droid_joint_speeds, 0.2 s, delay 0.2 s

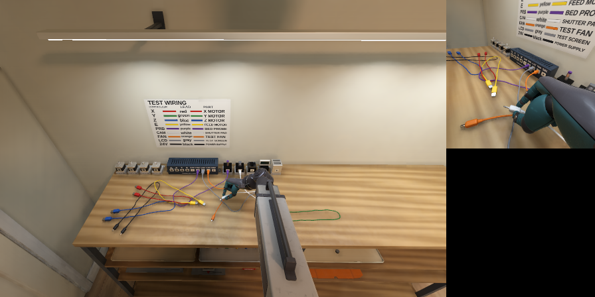R joints 21 75 47 48 -65 -43, 603 -47 909, -13 48 -87, 97 25 0, 0, tips 16 39 121, 17 62 122, 7 32 72, -8 28 65, -17 31 56. Torso joints 714. Base. Camera 35 145 1704, 74 -23 -64, -30 -95 0

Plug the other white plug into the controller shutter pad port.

[-0.32, -0.01, -0.033, -0.33, 0.95, 1.16, 1.00, 0.000, 0.000, 0.000, 0.000, 0.000, 0.000, 0.000, 0.000, 0.000, 0.000, 0.000, 0.000, 0.000, 0.000, 0.000, 0.000, 0.000, 0.000, 0.00]
